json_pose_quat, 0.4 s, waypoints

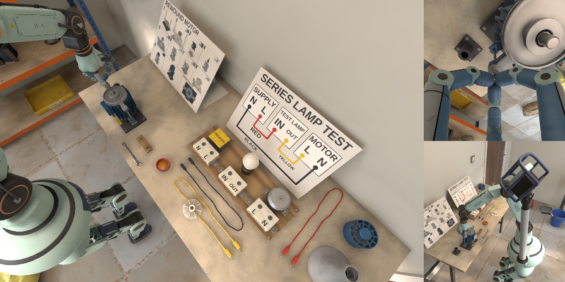R 386 257 169, 0 -1 -100, -96 -27 0, 4, tips 0 -9 132, 9 5 133, -9 5 133. Base. Camera 328 -475 865, 28 33 -90, 76 -65 0
{"arm": {"position": [0.386, 0.257, 0.169], "rotation": [0.004, 0.796, -0.606, 0.003], "gripper": 0.004, "thumb": [0.000, -0.009, 0.132], "index": [0.009, 0.005, 0.133], "middle": [-0.009, 0.005, 0.133]}, "base": [0.000, 0.000, 0.000]}

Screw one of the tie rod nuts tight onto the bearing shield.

{"arm": {"position": [0.386, 0.256, 0.167], "rotation": [0.000, 0.814, -0.581, 0.004], "gripper": 0.001, "thumb": [0.000, -0.002, 0.127], "index": [-0.003, 0.000, 0.124], "middle": [0.002, -0.002, 0.124]}}
